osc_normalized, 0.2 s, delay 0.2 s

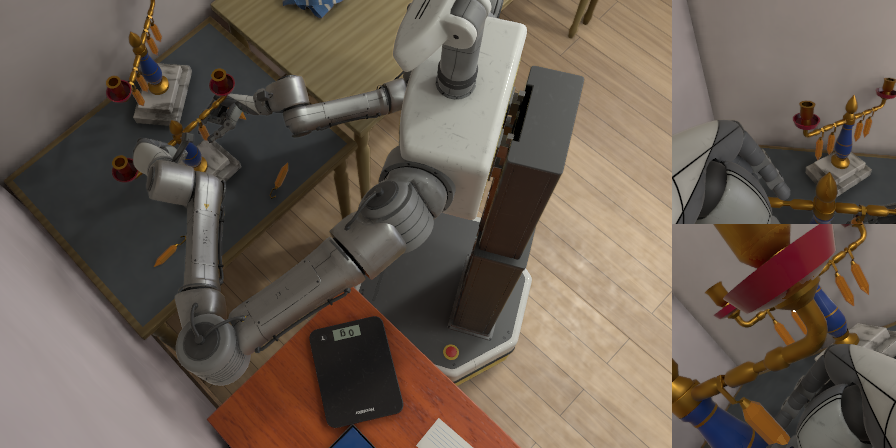R 642 -9 146, 40 84 -36, 90 -44 -4, 7, tips 16 34 134, 18 66 135, 7 48 68, -11 47 60. L 628 130 320, -4 -55 -83, -100 7 0, 17, tips 15 -27 135, 16 -74 136, 7 -47 80, -11 -43 71. Base. Camera -29 705 1702, 17 -34 -92, -95 -31 -7

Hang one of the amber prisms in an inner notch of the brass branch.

[-0.008, -0.028, 0.000, 0.000, 0.000, 0.000, 0.69, -0.003, -0.016, -0.001, -0.003, 0.019, 0.000, 0.000, -0.003, 0.028, 0.000, -0.012, 0.037, -0.147, -0.093, -0.238, 0.059, 0.000, 0.002, 0.66, 0.000, 0.000, 0.000, 0.000, 0.000, 0.000, 0.000, 0.000, 0.000, 0.000, 0.000, 0.000, 0.000, 0.000, 0.000]
